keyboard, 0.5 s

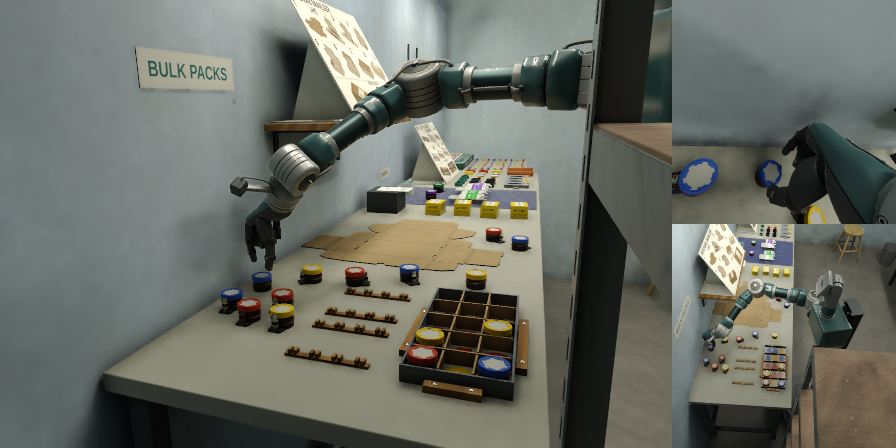R -162 303 968, -4 100 -1, -59 -2 81, 31, tips 16 15 124, 15 78 125, 6 44 74, -10 40 66, -22 39 59. Base. Camera 367, -1 23 97, 100 3 0

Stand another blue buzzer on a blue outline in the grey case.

> a1 f18 q1 j1
